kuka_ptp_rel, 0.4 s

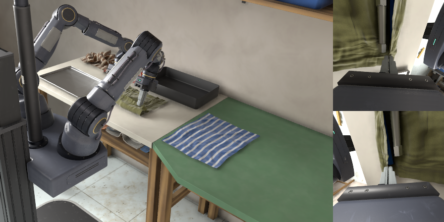R joints -8 52 11 76 -20 82 -60, 471 -86 42, -39 0 -92, 92 0 -39, 2. L joints -7 52 11 76 -20 82 -62, 475 97 43, -39 0 -92, -92 0 39, 2. Torso joints 417. Base. Camera -753 -1172 919, 70 53 -49, 63 -77 7

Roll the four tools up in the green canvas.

R: PTP_REL {A1 0.30, A2 1.52, A3 0.01, A4 -2.75, A5 0.34, A6 1.94, A7 -0.93}
R: GRIP(0.0)
L: PTP_REL {A1 0.28, A2 1.60, A3 0.04, A4 -2.90, A5 0.31, A6 1.94, A7 -0.99}
L: GRIP(0.0)
